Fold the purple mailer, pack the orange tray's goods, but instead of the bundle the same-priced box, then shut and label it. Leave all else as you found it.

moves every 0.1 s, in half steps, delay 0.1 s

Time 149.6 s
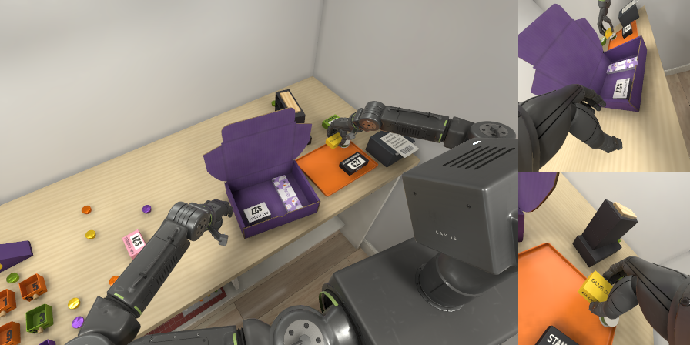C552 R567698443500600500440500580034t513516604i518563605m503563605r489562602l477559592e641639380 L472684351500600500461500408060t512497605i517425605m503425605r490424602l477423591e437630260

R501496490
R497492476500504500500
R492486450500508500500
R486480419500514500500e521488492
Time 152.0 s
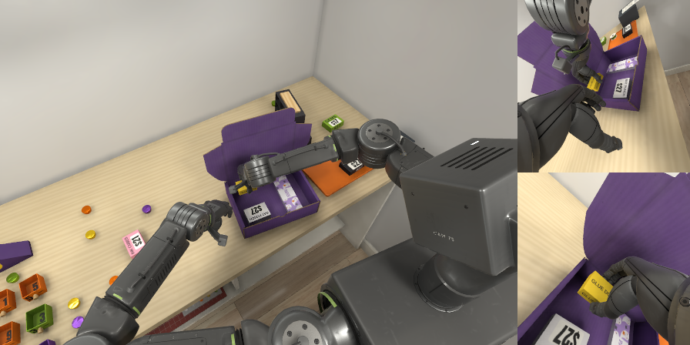C552 R486696390501600500463501593034t513516604i518563605m503563605r489563602l477559592e570635375 L472684350500600500461500408060t512497605i517425605m503425605r490424602l477423591e437630260

R503580501e500584481
R504564500e501566483
R504544500t500510498i500494499m500497499r501499500e499544487
Rt501500500i500499500m500499500r500499500e498528489
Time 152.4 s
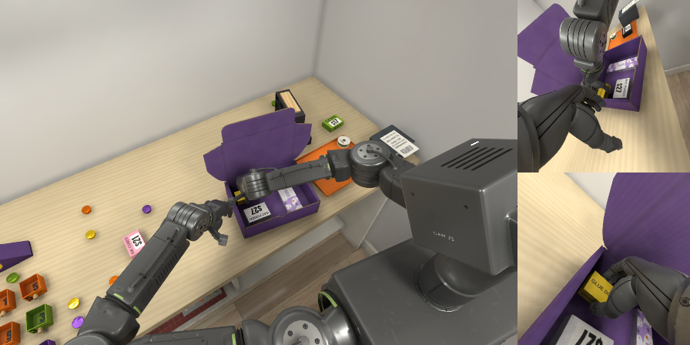C552 R485709390500600500463501593034t513516604i518563605m503563605r489563602l477559592e569649372 L472684350500600500462500408059t512497605i517425605m503426606r490424602l477423591e437630260

R503512498t500499500i500501500m500501500r500501500l500501500
R504502500t500499500i500502500m500502500r500502500l500502500
Rt500499500i500503500m500503500r500503500l500503500
Rt500498500i500503500m500503500r500503500l500504500
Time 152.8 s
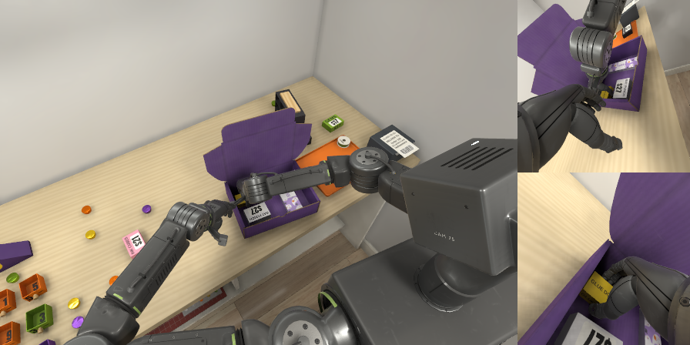C552 R485713390500600500463500593039t513513604i518564605m503564605r489564602l477560592e569652371 L472684350500600500461500408060t512497605i517425605m503425605r490424602l477423591e437630260

Rt500495500i500505500m500505500r500505500l500510500
Rt500496500i500503500m500503500
Rt500498500m500503500
Rm500502500
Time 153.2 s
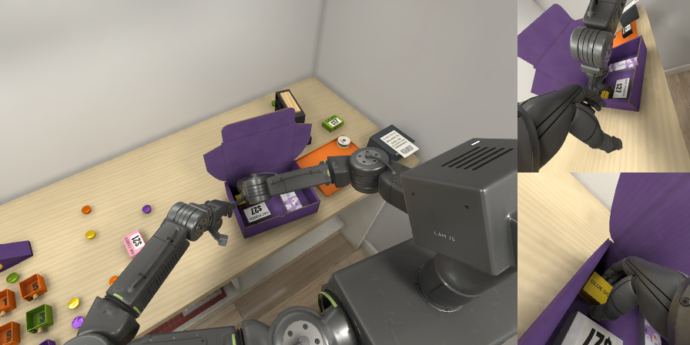C552 R485713390500600500463500593047t513509604i518569605m503568605r489569602l477570592e569652371 L472684350500600500461500408060t512497605i517425605m503425605r490424602l477423591e437630260

Rm500502500
hold
R502490499
R502474499
R502448499
R502418499
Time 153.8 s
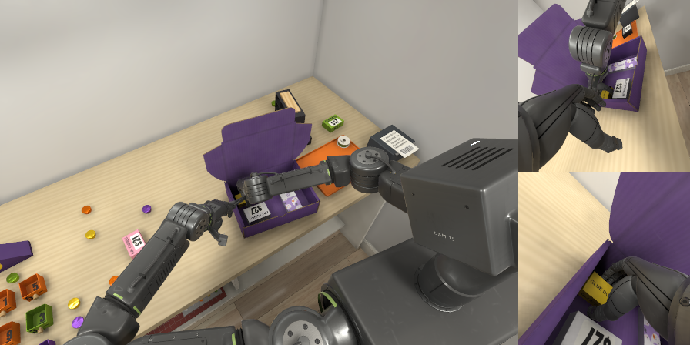C552 R485712390500600500463500593048t513509604i518569605m503570605r489569602l478571592e569652371 L472684350500600500461500408060t512497605i517425605m503425605r490424602l477423591e437630260

R510396501m500501500e511448521
R527388504501498497500e519424530
R560404512503494493500e548402543
R603436520506490487500m500499500e573386551
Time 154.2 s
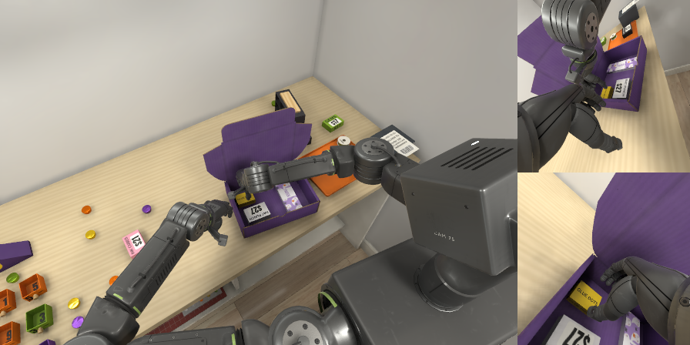C552 R486698390500600500463500593048t513509604i518569605m503570605r489569602l478571592e571645375 L472684350500600500461500408060t512497605i517425605m503425605r490424602l477423591e437630260

R640466530510486482500e594370547
R665488535510486479500e612390542
R674494539509484477500e626412534
R677498536508484479500e633442527
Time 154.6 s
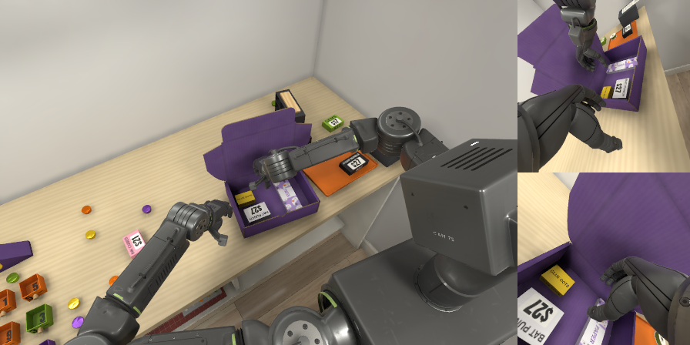C552 R504690394507600506456498590048t513509604i518569605m503570605r489570602l478571592e584626382 L472684350500600500461500408060t512497605i517425605m503425605r490424602l477423591e437630260

R675500536509484477500e638462519
R675500536509484477500e641472510
R672500542509484477500e644474499
R668502552509482477500e637480488
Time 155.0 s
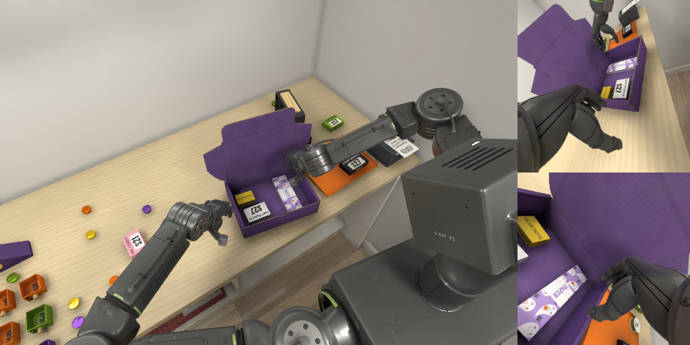C552 R531690401517598513448498586048t513509604i518569605m503569605r489570602l478571592e606618386 L472684350500600500461500408060t512497605i517425605m503425605r490424602l477423591e437630260

R658504565509474480500t500495500i500506500m500505500r500506500l499506499
R641506583506462484500t500494500m500506500
R623506604505446490500r500505500e646522461
R605510623503436493500e623538462
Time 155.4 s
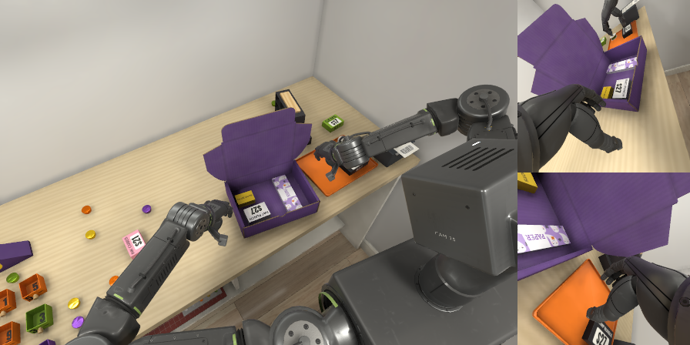C552 R556690411525595520437500578055t513506605i518574605m503573605r489574602l477576591e629616383 L472684350500600500461500408060t512497605i517425605m503425605r490424602l477423591e437630260

R589510633502430499500e593536467
R577510636503432501500e555532479
R568508632502436503500e518528495
R561504632504440502500e499546506
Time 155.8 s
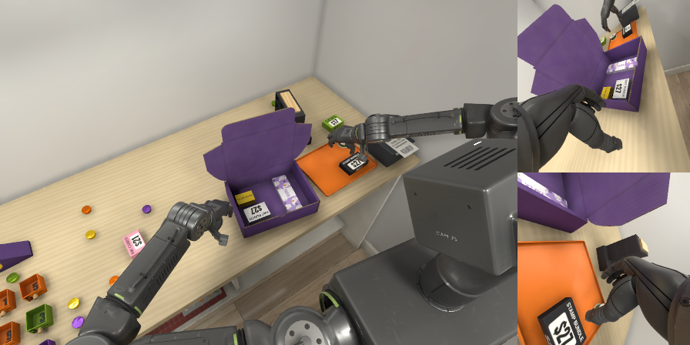C552 R570692430519594527414502551059t513503604i518575605m503575605r489576602l477577591e645621378 L472684350500600500461500408060t512497605i517425605m503425605r490424602l477423591e437630260

R555502627504444502500
R545500604505454504500
R534502576505464504500
R520502542502478503500
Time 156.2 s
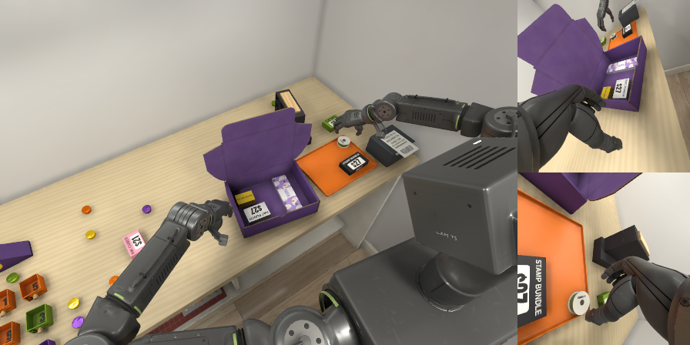C552 R579693450509594532403502523059t513503604i518575605m503575605r489576602l477577591e644629379 L472684351500600500461500408060t512497605i517425605m503425605r490424602l477423591e437630260

R509500518503488501500
hold
hold
hold
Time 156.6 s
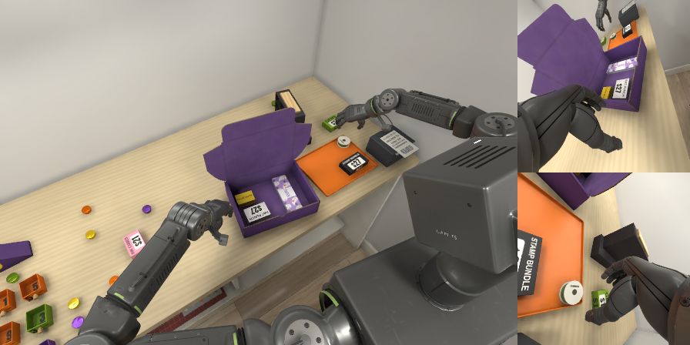C552 R581694456505594533401500513059t513503604i518575605m503575605r489576602l477577591e642633380 L472684351500600500461500408060t512497605i517425605m503425605r490424602l477423591e437630260

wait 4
R501498497
hold
hold
R498512497497504502500
R496530498494510502500
R493552497489518505500
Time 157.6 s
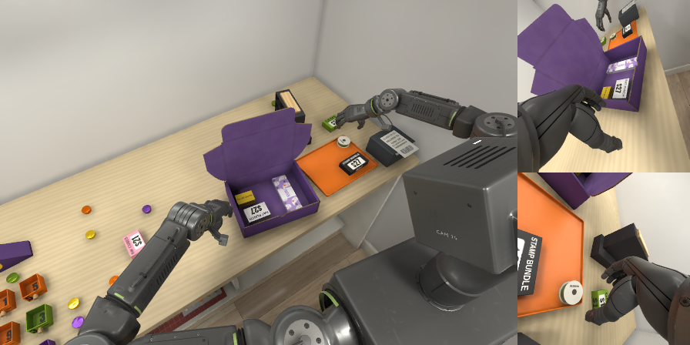C552 R581694456505594534401500513059t513503604i518575605m503575605r489576602l477577591e642633380 L472684350500600500461500408060t512497605i517425605m503425605r490424602l477423591e437630260

R491568496486524504500
R491570496488520503500
R495566496
R498556497
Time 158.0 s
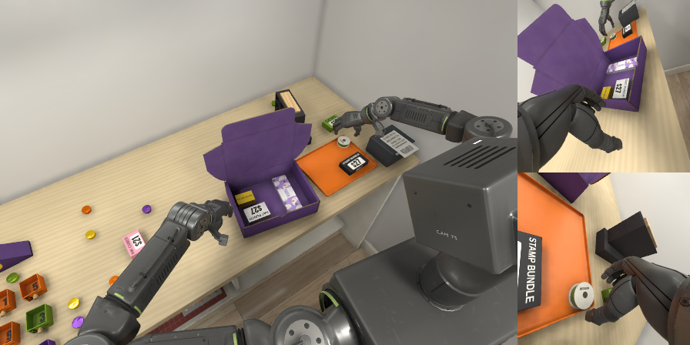C552 R580703456506596526403500524059t513503604i518575605m503575605r489576602l477577591e639637382 L472684351500600500461500408060t512497605i517425605m503425605r490424602l477423591e437630260

R501546497
R501532497500502500500
Re487506506
hold
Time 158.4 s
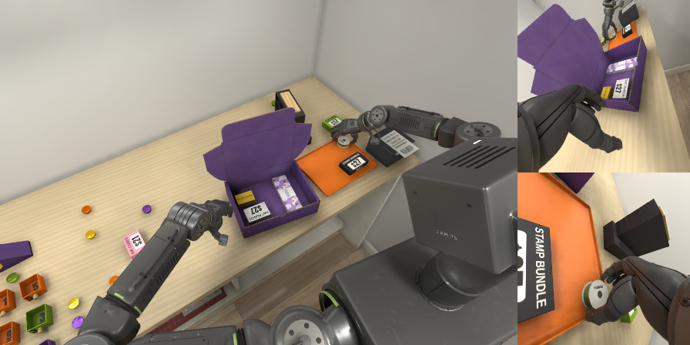C552 R579711455506597525403500526059t513503604i518574605m503575605r489576602l477577591e636642382 L472684350500600500461500408060t512497605i517425605m503425605r490424602l477423591e437630260

Rt500503500i501497500m500497500r500497500l500497501
Rt500509500i501492500m500492500r500491500l500492501
Rt500504500i501496500m500494500r500493500l500494500
Rt501509500i500496500m500497500r500495500l500495500
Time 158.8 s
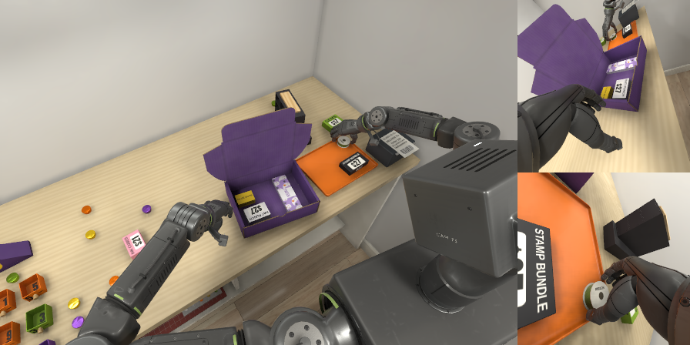C552 R579712455506597525404499526054t512506604i518571605m503573605r489572602l477573592e635641382 L472684350500600500461500408060t512497605i517425605m503425605r490424602l477423591e437630260

Rt501516498i500492499m500494500r500496500l500497500
Rt501522497i499489499m500493500r500496500l500497500
Ri499489499m501492500
R504504500t501519496i499486498m501492499r500496500l500496500
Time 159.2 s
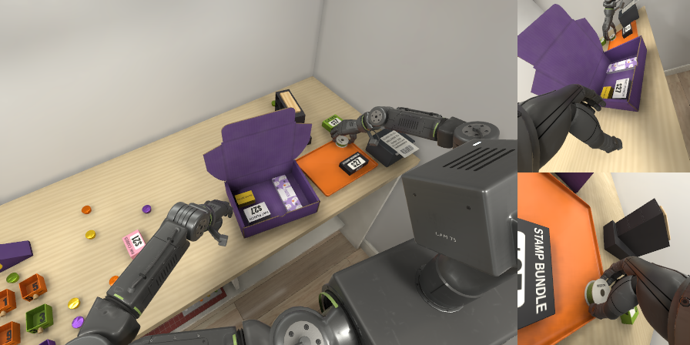C552 R579712455506597525404499526042t513514604i518568605m503570605r489566602l477567592e636641382 L472684350500600500461500408060t512497605i517425605m503425605r490424602l477423591e437630260

R503502501i500484498
R504490500
R504472500t501519496i499485498
R503446498
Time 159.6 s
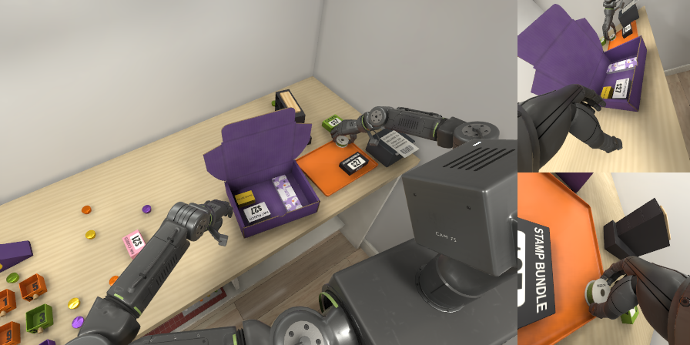C552 R579712455506597525404500526041t513514604i518567605m503569605r489562602l477564592e636641382 L472684350500600500461500408060t512497605i517425605m503425605r490424602l477423591e437630260

R501424497
R500422496
R501434497
R501458497
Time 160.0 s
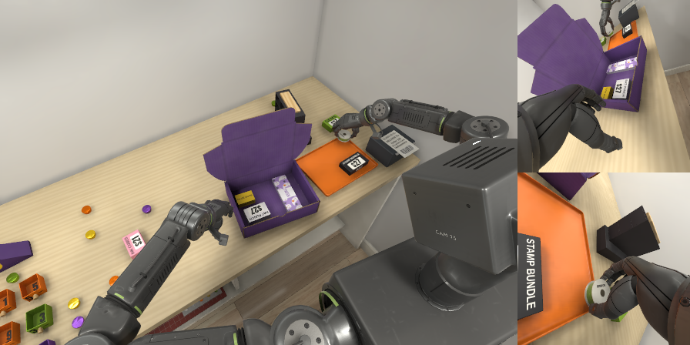C552 R579702456507597525404500526041t512514605i518567605m503568605r489562602l477563592e638636382 L472684350500600500461500408060t512497605i517425605m503425605r490424602l477423591e437630260

hold
hold
hold
hold
